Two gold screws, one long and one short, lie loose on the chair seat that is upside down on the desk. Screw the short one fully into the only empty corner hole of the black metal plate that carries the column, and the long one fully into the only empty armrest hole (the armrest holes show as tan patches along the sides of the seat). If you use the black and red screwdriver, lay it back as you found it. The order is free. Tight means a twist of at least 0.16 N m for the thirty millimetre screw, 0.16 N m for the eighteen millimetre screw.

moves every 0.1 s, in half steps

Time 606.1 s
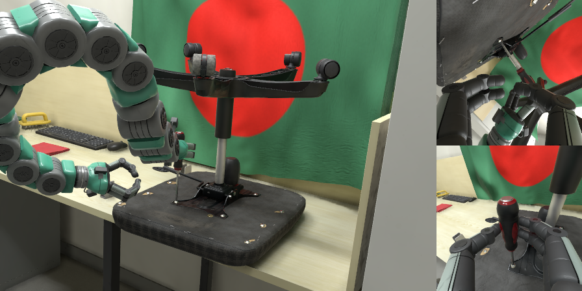C515 R479592578512525596599502487025t500479644i512521646m488521646e460524475 L454612563589512544473437573012t500515629i512486630m488486630e378547508

R491500504498546500500
R493502503498544500500
R497502504500546498500
R497502506500550498500
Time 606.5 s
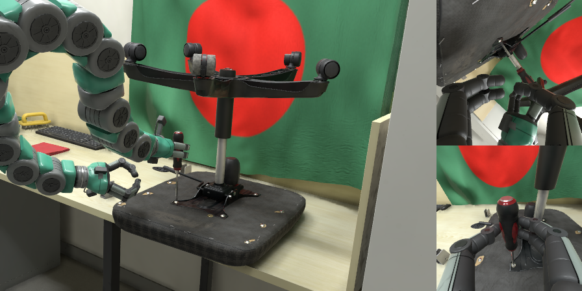C515 R478592578545525586589501454025t500479644i512521646m488521646e443520485 L454612564589513544473437573012t500515629i512486630m488486630e378547508

R497502506500550500500t500526488i500476490
R497502507500548500500
R498500508500544500500
R497500507500540498500
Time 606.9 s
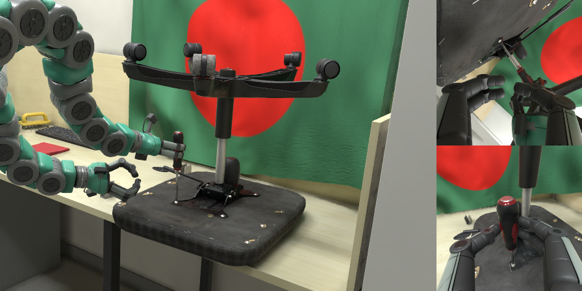C515 R477592579569526568570501429025t500479644i512521646m488521646e423519500 L454612563589513544473437573012t500515629i512486630m488486630e378547508

R499502506500532498500
R499502506500526498500
R503500505500518500500
R503498505
